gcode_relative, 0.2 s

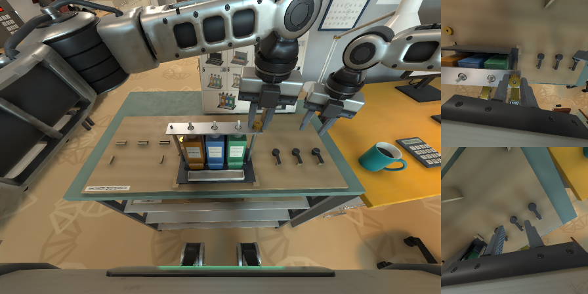R 430 -274 121, 0 0 -100, -39 -92 0, 42. L 386 -93 184, 0 0 -100, -15 -99 0, 24. Base. Head 0 52. Camera 115 0 434, 62 0 -79, 0 -100 0

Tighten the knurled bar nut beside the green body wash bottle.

T2 G91 G1 X0.0 Y0.0 Z0.0 A0.0 B0.0 C0.0 S12.9
